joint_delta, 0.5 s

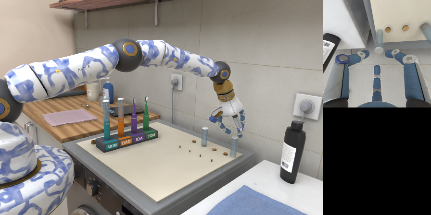R joints 5 67 -27 43 31 49 -79, 787 -190 122, 43 -11 -90, 57 81 17, 43, tips 0 -29 146, 25 15 147, -25 14 146. Torso joints 588. Base. Camera -27 -634 441, 66 70 -26, 73 -68 3

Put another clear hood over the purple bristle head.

R498510507515502474495500t500500500i500500500m499500500 B500500500
